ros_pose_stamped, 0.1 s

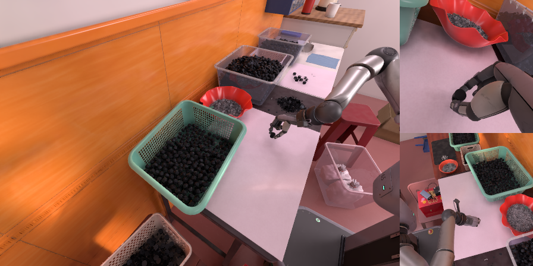R 448 -80 44, 20 32 -93, 85 -53 0, 7, tips 12 25 104, 13 53 105, 6 37 59, -8 35 52. Camera 410 498 556, 40 -58 -71, -82 -57 0
pose: {position: {x: 0.4482, y: -0.0797, z: 0.0445}, orientation: {x: -0.857, y: -0.478, z: -0.167, w: 0.094}}
gripper: {position: 0.0074}
thumb: {thumb_x: 0.0124, thumb_y: 0.0246, thumb_z: 0.1041}
index: {index_x: 0.0128, index_y: 0.0528, index_z: 0.1052}
middle: {middle_x: 0.0056, middle_y: 0.0366, middle_z: 0.0591}
ring: {ring_x: -0.0084, ring_y: 0.0346, ring_z: 0.0525}

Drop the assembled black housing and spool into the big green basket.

pose: {position: {x: 0.4512, y: -0.0752, z: 0.0682}, orientation: {x: -0.857, y: -0.478, z: -0.167, w: 0.094}}
gripper: {position: 0.0000}
thumb: {thumb_x: 0.0126, thumb_y: 0.0275, thumb_z: 0.1036}
index: {index_x: 0.0128, index_y: 0.0502, index_z: 0.1046}
middle: {middle_x: 0.0056, middle_y: 0.0365, middle_z: 0.0589}
ring: {ring_x: -0.0083, ring_y: 0.0347, ring_z: 0.0525}
